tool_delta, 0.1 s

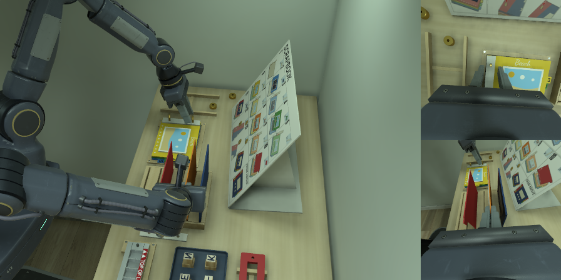R -43 834 779, 10 56 82, 99 -1 -11, 1. L -51 915 1153, 34 94 -4, -10 -1 -99, 31. Base. Camera 966, 1 66 75, 100 -2 0

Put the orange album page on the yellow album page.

R531499480500500500499 L509513475492503496500 B500500500
